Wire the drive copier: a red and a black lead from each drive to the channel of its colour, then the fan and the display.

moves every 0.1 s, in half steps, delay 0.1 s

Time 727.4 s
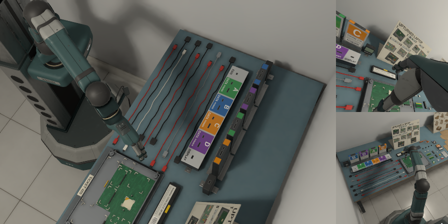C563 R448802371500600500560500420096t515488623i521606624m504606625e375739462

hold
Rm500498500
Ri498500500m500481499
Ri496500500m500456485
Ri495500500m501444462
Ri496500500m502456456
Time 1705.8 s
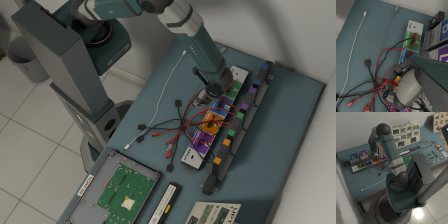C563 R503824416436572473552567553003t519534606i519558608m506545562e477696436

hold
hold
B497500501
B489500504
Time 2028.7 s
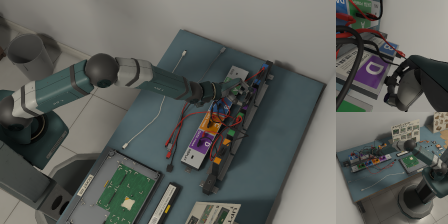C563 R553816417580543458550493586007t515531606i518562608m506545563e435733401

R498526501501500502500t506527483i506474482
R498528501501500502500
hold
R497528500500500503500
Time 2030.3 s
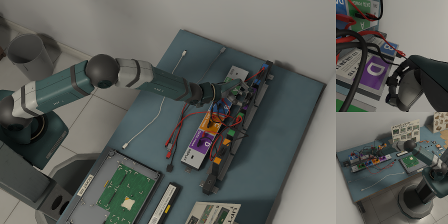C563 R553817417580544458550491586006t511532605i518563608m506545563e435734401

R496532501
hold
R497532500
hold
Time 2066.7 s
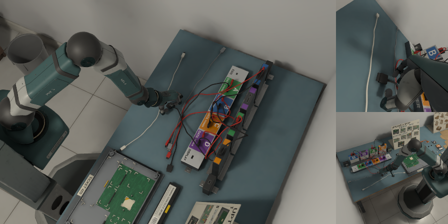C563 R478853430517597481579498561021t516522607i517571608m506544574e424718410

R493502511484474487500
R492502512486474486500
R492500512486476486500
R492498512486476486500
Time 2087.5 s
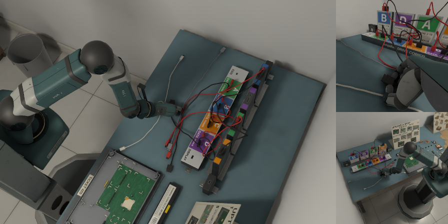C563 R477858435518582554594500467009t518530606i518563608m507544568e431729410

R502464499t500504498i501494498m500501498
R503440497t500503499m500500497
R502424496t500502499i500496498
R502408496t500501500i500497499m500500499
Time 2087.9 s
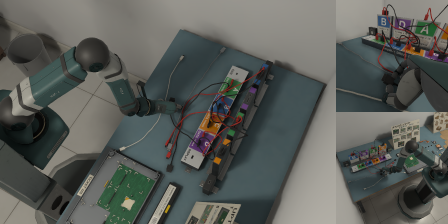C563 R478849435519582554594500467008t518530606i518563608m507544566e425719408

R507400497500500500500t500501499m500500501
R531406500500502500500m500500502
R559422503500504500500
R585444506500504500500
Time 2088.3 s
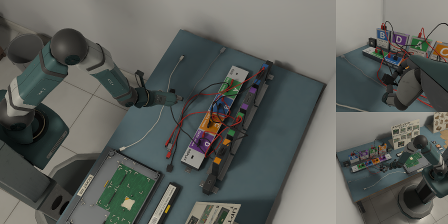C563 R482829434519582554594500466009t518530606i518563608m507544566e414705403

R597460506500504500500m500500501
R603470504502506499500
R607474501502506499500i501496498
R606478497500506500500t500502499i501495498m500500499
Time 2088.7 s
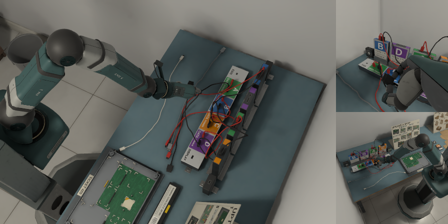C563 R503821435521582553593500463009t518530606i518563608m506544567e417707402

R606478494500506500500t500503499m500500498
R608478490500506497500i501494498
R605476487500506497500t500504498m500501497
R604474482502506499500i501494497
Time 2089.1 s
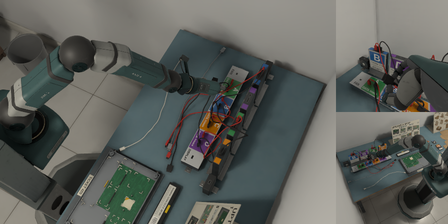C563 R526816434523582552591500459008t518530606i518563608m507544566e425715401

R603472478502508499500m500501498
R601474472502508499500
R600480471500508497500
R594502473500506497500
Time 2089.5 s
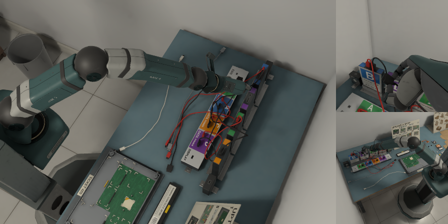C563 R548810430526582552589501454009t518530606i518563608m507545563e433728400

R580524481502506499500
R549540507502502499500
R517542530500498497500
R496532537500496497500
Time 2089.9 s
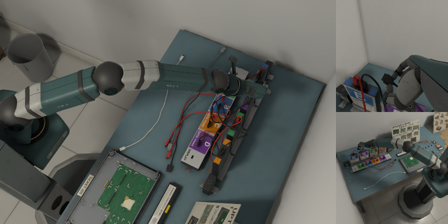C563 R562816429527581552588501452009t518530606i518563608m507545563e439744400

R490520532502496499500t500502499i501496498
R492510519502498499500t500501499i501497499m500499501
Rm500499502
Ri500496499m500499503
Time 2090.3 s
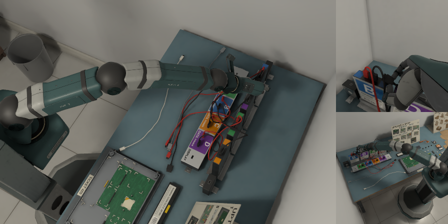C563 R560819435527581553589500454009t518530606i518563608m507545564e439745402

Rm500500503
hold
R500504503
R498508504
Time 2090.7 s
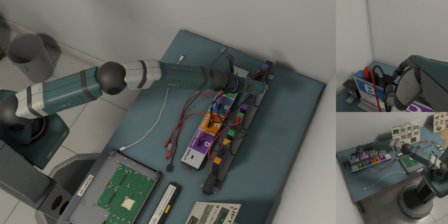C563 R560819435527581553589500454009t518530606i518564609m507544567e439745402

R498508504502500499500
R498506501503502497500
R499506498
R499506498503502497500m500499501
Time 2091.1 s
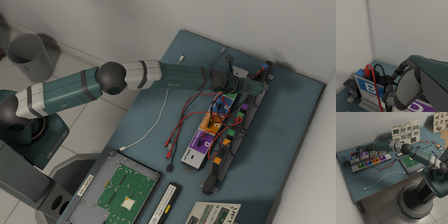C563 R560821435528580554589500454009t518530606i518564609m507544567e439746402

R499506498t500501500m500499502
R499506498
hold
hold
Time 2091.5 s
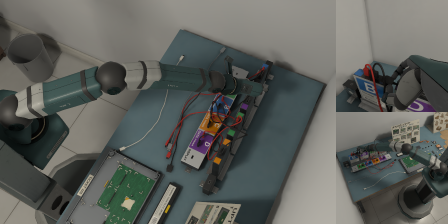C563 R560821435529579554588499453008t518529607i518563608m507543569e439745402

Rm500500501
hold
Ri501497499
R500504500t500501499
R500506500m500500501
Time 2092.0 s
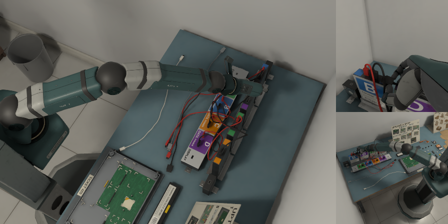C563 R560821435529579554588499453008t518529607i518563608m507543570e439746402

R499506498
Ri500498500m500500501
R499506498m500500501
R499506498
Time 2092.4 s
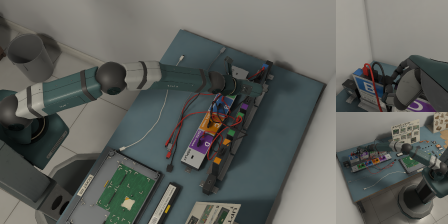C563 R560822435529579554588499453008t518529607i518563608m507543570e439745402

R499506498m500500501
R499506498501500502500
Rt499500500
hold
Rt499501500i500497499m500500501
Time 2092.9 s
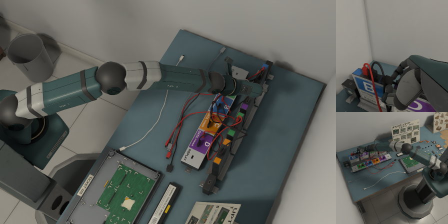C563 R559822434529579554588500453009t518529607i518563608m507543571e439745402

R500502500t500504498i501494498m500501500
R500498500t500506498i501492497m500501498
Rt500507497m500500497
R498500501500500500500t500506498i501493497m500500497
Rt500504498i501495498m500500497
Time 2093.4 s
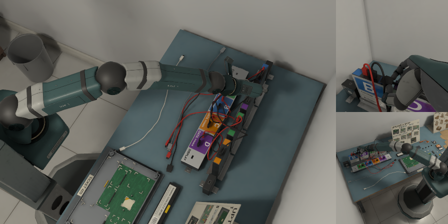C563 R560822434529579554588500453008t518529607i518562608m507544569e439745402

Ri501496498m500500497
Rm500501498
Rt500503499
R500498497
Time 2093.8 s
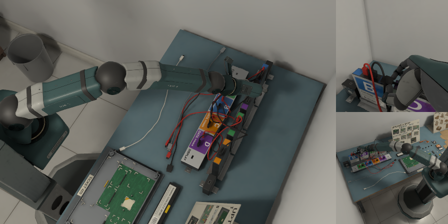C563 R559822434529579554588500453008t518530606i518563608m507544565e439745402

R496488488498500501500
R490476478497500503500
R483454473498502501500
R476444480
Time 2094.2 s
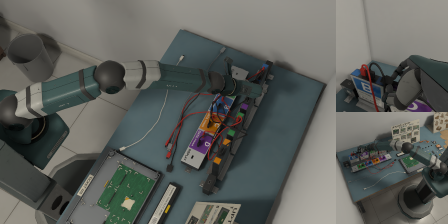C563 R558818431528580553588500452009t518530607i518563608m507545565e437738400

R460460514497494500500m500500501
R441490548496488501500
R432514565496486501500
R429526568496484501500
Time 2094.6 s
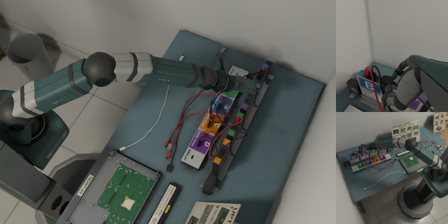C563 R548812436526581553590499457009t518530607i518563608m507545566e432727403

R428532566496484501500
R426534565496484501500
R421534561497484503500
R417532557497484503500
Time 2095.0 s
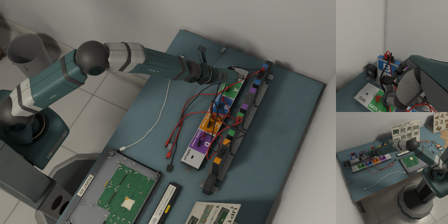C563 R533819449520583553594498467009t518530607i518563608m507545566e428722408

R415532554496484501500t500504498i501494498m500500499
R412530551496484501500t500505498i501493497m500500498
R410534548496484501500i501491496
R406542543496484501500t499502500m500500498
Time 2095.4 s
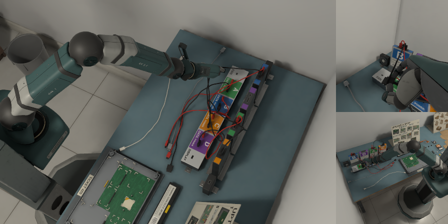C563 R515825459514584552597498477006t519535604i517568610m507545565e423718414

R414550537496486498500t499502500i501492497
R423566529496486501500i501493498m500500498
R498496501500500500500t499500502i500499500m500498508 B500500500
Rt500501502i500501499
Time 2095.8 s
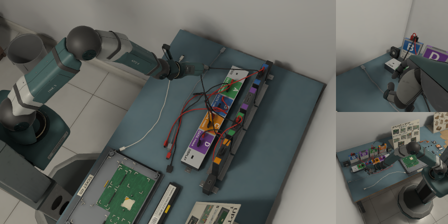C563 R500836465508586551599499487001t518536604i518560607m506545565e422719417

Ri499507501m500499509
R507504492
R503500497t500501500
Rt500502500
